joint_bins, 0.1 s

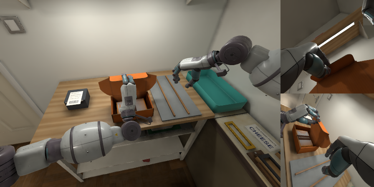R joints 70 71 -35 117 79 -58 -7, 685 -326 215, 18 1 -98, 72 68 14, 37, tips 22 30 153, 30 87 155, 6 86 154. L joints 82 28 -89 109 -71 -86 98, 745 -50 226, 100 0 -4, -4 0 -100, 0, tips 22 -49 153, 30 -67 155, 6 -67 155. Torso joints 417. Base. Head -11 42. Camera 225 -16 596, 73 -14 -67, -19 -98 0

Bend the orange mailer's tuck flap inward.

128 128 128 128 128 128 128 78 128 128 128 128 128 128 128 128 128 129 129 132 135 141 131 121 0 128 130 128 128 126 128 128 127 128 128 128 128 128 128 128
